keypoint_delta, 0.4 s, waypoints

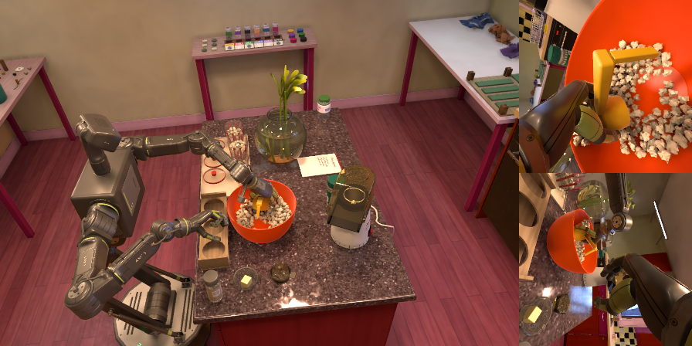R -215 1099 937, 71 70 -6, 32 -25 91, 42, tips 15 19 124, 24 75 125, 6 76 125, -10 40 66, -21 39 59. L -80 1249 1224, -17 93 33, -98 -20 6, 67, tips 17 -6 125, 21 -88 126, 4 -89 125, -13 -90 121, -28 -85 109. Base. Camera 2267, -5 66 75, 100 7 0

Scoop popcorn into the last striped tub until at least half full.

R500500500498501496501499504t500499500i500500500r500500500l500500500 L494461470534484553509467559t500469496i500516500m500509499r500504500l500500500 B500500500
